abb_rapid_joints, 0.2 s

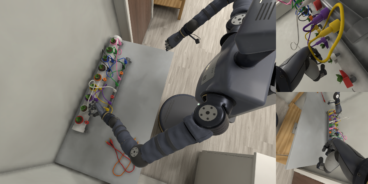R joints 57 85 -100 128 30 -18 -3, 383 -282 141, 40 -15 -90, 34 94 0, 11, tips 18 28 106, 18 66 108, 6 43 74, -10 40 66, -21 39 60. L joints 56 50 -99 70 -73 -35 75, 691 378 139, 87 46 -17, -47 88 0, 6, tips 17 -31 107, 18 -61 108, 7 -45 62, -10 -43 56, -22 -42 51. Torso joints 782. Base. Camera 249 414 1106, 19 -28 -94, -90 -43 -5
T_ROB_R: MoveAbsJ [56.9,84.8,-100.3,127.7,30.4,-18.1,-3.3], vmax, fine, tool0;
T_ROB_R: g_MoveTo 11.5;
T_ROB_R: Set_thumb [17.5,28.0,106.1];
T_ROB_R: Set_index [17.6,65.6,107.9];
T_ROB_R: Set_middle [6.2,43.4,73.9];
T_ROB_R: Set_ring [-10.0,40.4,66.0];
T_ROB_R: Set_little [-21.4,39.0,59.7];
T_ROB_L: MoveAbsJ [55.5,50.2,-98.7,69.8,-73.1,-35.1,74.6], vmax, fine, tool0;
T_ROB_L: g_MoveTo 6.4;
T_ROB_L: Set_thumb [17.5,-31.5,106.6];
T_ROB_L: Set_index [18.0,-61.1,107.9];
T_ROB_L: Set_middle [6.6,-44.7,62.4];
T_ROB_L: Set_ring [-10.2,-42.6,55.8];
T_ROB_L: Set_little [-21.9,-41.6,51.0];
Set_torso [781.9];
Set_base [0.0,0.0,0.0];

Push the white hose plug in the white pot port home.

T_ROB_R: MoveAbsJ [56.8,84.8,-100.3,127.7,30.4,-18.1,-3.2], vmax, fine, tool0;
T_ROB_R: g_MoveTo 11.4;
T_ROB_R: Set_thumb [17.5,27.8,106.1];
T_ROB_R: Set_index [17.7,66.0,107.2];
T_ROB_R: Set_middle [6.1,43.4,73.8];
T_ROB_R: Set_ring [-10.1,40.5,65.7];
T_ROB_R: Set_little [-20.8,39.1,59.0];
T_ROB_L: MoveAbsJ [55.5,50.1,-98.7,69.7,-73.2,-35.2,74.7], vmax, fine, tool0;
T_ROB_L: g_MoveTo 6.1;
T_ROB_L: Set_thumb [17.5,-31.5,105.6];
T_ROB_L: Set_index [18.1,-62.9,108.0];
T_ROB_L: Set_middle [6.6,-43.7,69.4];
T_ROB_L: Set_ring [-10.2,-39.7,58.7];
T_ROB_L: Set_little [-20.9,-38.6,54.0];
